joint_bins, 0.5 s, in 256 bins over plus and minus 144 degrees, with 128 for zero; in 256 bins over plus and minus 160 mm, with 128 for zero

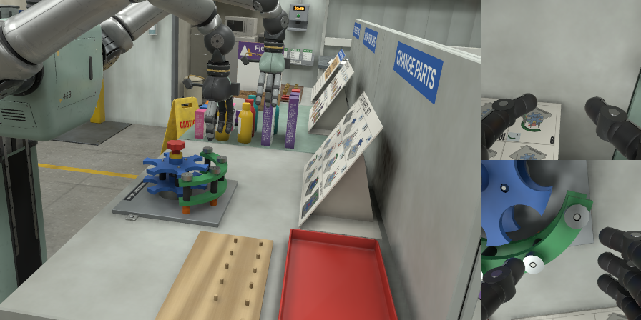R joints 126 -4 -109 89 -68 36 99, 473 88 170, 0 0 -100, 10 100 0, 63, tips 0 -41 145, 23 40 147, 0 40 147, -23 40 147. L joints 136 32 -139 83 -75 40 39, 588 327 215, 0 -1 -100, 0 100 -1, 41, tips 0 30 145, 23 -102 129, 0 -28 146, -23 -100 131. Torso joints 673. Base. Camera 704 -1021 495, -13 93 -34, 98 16 6

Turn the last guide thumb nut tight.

131 131 125 126 127 132 122 162 128 125 128 128 131 128 128 131 128 128 131 128 128 128 128 128 128 128 128 83 128 128 128 128 128 128 128 128 128 128 128 128 127 128 128 128
